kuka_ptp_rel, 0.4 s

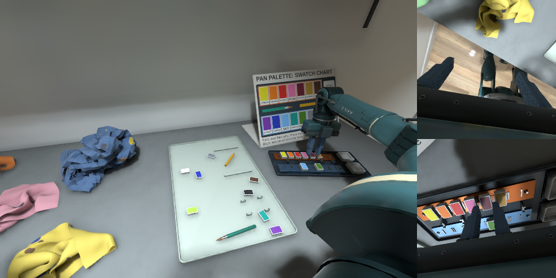R joints 50 76 -48 54 -99 97 6, 359 -653 40, -15 8 -98, -52 -85 1, 22. L joints -17 128 50 130 134 -86 61, 283 210 283, 0 0 -100, 0 -100 0, 110. Torso joints 336. Base. Head -30 36. Camera 105 -44 479, 70 -40 -59, -50 -87 0

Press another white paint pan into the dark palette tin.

R: PTP_REL {A1 -0.94, A2 0.96, A3 -0.01, A4 1.45, A5 0.97, A6 -0.43, A7 0.68}
